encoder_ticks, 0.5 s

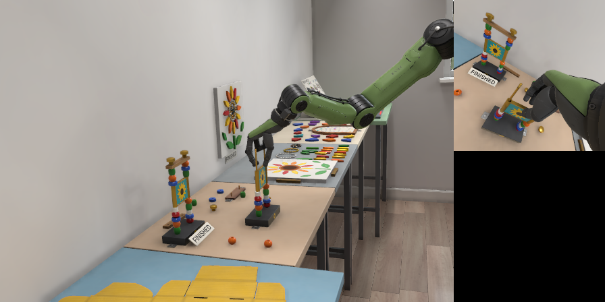R joints 32 36 76 -88 59, 569 -525 185, 6 -1 -100, 31 -95 3, 16, tips 15 30 125, 24 61 126, 7 62 125, -10 42 57. Torso joints 773. Base. Camera 1668 400 554, -70 -68 -22, -68 73 -6
2416,2460,2909,1046,2714,16,15,30,125,24,61,126,7,62,125,-10,42,57,773,0,0,2048

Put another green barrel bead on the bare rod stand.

2383,2460,3091,926,2792,30,15,24,124,24,69,126,6,69,125,-10,40,66,773,0,0,2048
